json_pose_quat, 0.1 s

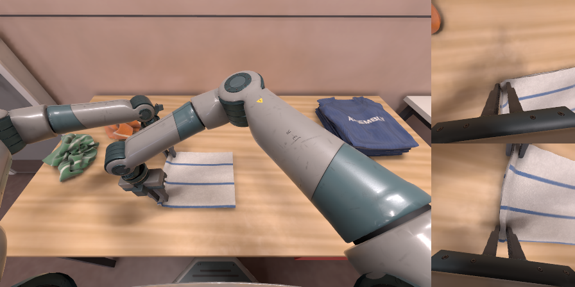R 389 200 816, 0 -17 -99, -1 -99 17, 21. L 587 199 816, 0 -17 -99, -1 -99 17, 19. Base. Head 0 50. Camera 131 3 1439, 64 0 -77, 0 -100 0
{"right": {"position": [0.389, 0.200, 0.816], "rotation": [0.084, 0.996, -0.003, 0.002], "gripper": 0.021}, "left": {"position": [0.587, 0.199, 0.816], "rotation": [0.085, 0.996, -0.004, 0.000], "gripper": 0.019}, "base": [0.000, 0.000, 0.000], "head": [-0.001, 0.874]}

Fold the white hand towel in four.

{"right": {"position": [0.388, 0.195, 0.814], "rotation": [0.095, 0.995, -0.003, 0.001], "gripper": 0.015}, "left": {"position": [0.587, 0.195, 0.814], "rotation": [0.094, 0.996, -0.004, -0.001], "gripper": 0.015}}
